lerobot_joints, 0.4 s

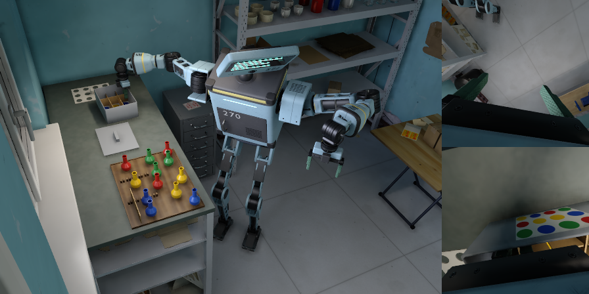R joints 122 133 -102 67 86 -83 -25, -48 -805 48, 0 0 -100, 64 77 -1, 14. L joints 21 111 12 112 113 -90 25, 378 456 262, 0 0 -100, 0 100 0, 110. Torso joints 439. Base. Camera 1674 485 1376, -72 -27 -64, -38 93 3
{"right_j1.pos": 122.2, "right_j2.pos": 133.2, "right_j3.pos": -101.7, "right_j4.pos": 67.3, "right_j5.pos": 85.6, "right_j6.pos": -82.9, "right_j7.pos": -25.0, "right_grip.pos": 13, "left_j1.pos": 20.6, "left_j2.pos": 110.8, "left_j3.pos": 11.9, "left_j4.pos": 112.4, "left_j5.pos": 112.7, "left_j6.pos": -90.4, "left_j7.pos": 25.1, "left_grip.pos": 100, "t1.pos": 439.0, "forward.pos": 0.0, "left.pos": 0.0, "turn_left.pos": 0.0}

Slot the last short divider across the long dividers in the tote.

{"right_j1.pos": 120.3, "right_j2.pos": 133.3, "right_j3.pos": -99.1, "right_j4.pos": 68.2, "right_j5.pos": 86.3, "right_j6.pos": -84.6, "right_j7.pos": -24.6, "right_grip.pos": 13, "left_j1.pos": 20.6, "left_j2.pos": 110.8, "left_j3.pos": 11.9, "left_j4.pos": 112.4, "left_j5.pos": 112.7, "left_j6.pos": -90.4, "left_j7.pos": 25.0, "left_grip.pos": 100, "t1.pos": 439.0, "forward.pos": 0.1, "left.pos": 0.0, "turn_left.pos": 0.0}
